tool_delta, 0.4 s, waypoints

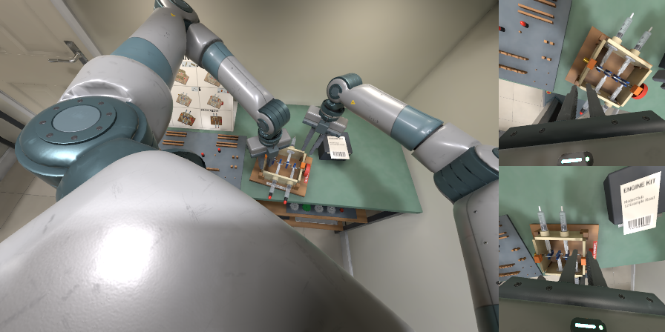R 227 620 389, -13 98 -15, 89 5 -46, 21. L 58 631 329, 0 100 0, 94 0 33, 21. Base. Head 42 63. Camera 763, 0 89 45, 100 0 0

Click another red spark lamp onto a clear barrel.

R500500500 L536527500493504447500 B500500500
